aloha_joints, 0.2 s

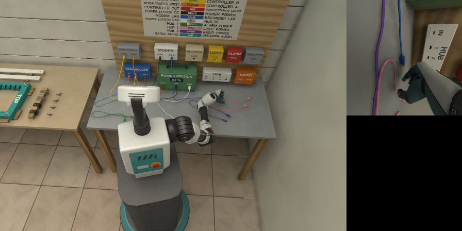R joints 14 32 68 -21 -47 1, 476 -622 844, -11 -77 -63, 99 -12 -3, 13, tips 15 27 124, 15 67 126, 6 43 74, -10 40 66, -22 39 60. Torso joints 373. Base. Camera -564 -7 2168, 59 -14 -80, -21 -98 1
[0.239, 0.552, 1.195, -0.358, -0.819, 0.009, 0.13, 0.015, 0.027, 0.124, 0.015, 0.067, 0.126, 0.006, 0.043, 0.074, -0.010, 0.040, 0.066, -0.022, 0.039, 0.060, 0.373, 0.000, 0.000, 0.000]

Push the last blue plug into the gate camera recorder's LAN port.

[0.283, 0.526, 1.211, -0.364, -0.865, -0.031, 0.14, 0.015, 0.027, 0.124, 0.015, 0.067, 0.125, 0.006, 0.043, 0.074, -0.010, 0.041, 0.066, -0.021, 0.039, 0.059, 0.373, 0.000, 0.000, 0.000]
